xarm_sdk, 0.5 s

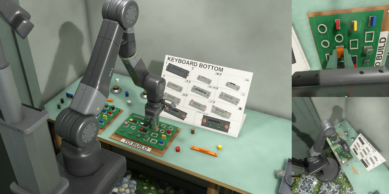R 445 -115 40, 0 0 -100, -100 1 0, 15. Base. Camera -631 -663 1039, 72 40 -57, 47 -88 -2
arm.set_servo_cartesian([444.9, -114.9, 40.1, 179.9, 0.1, -90.5])
arm.set_gripper_position(113)
base.move(0.0, 0.0, 0.0)

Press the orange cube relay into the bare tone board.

arm.set_servo_cartesian([442.9, -114.2, 22.3, 179.9, 0.1, -90.4])
arm.set_gripper_position(0)
base.move(0.1, 0.0, 0.0)
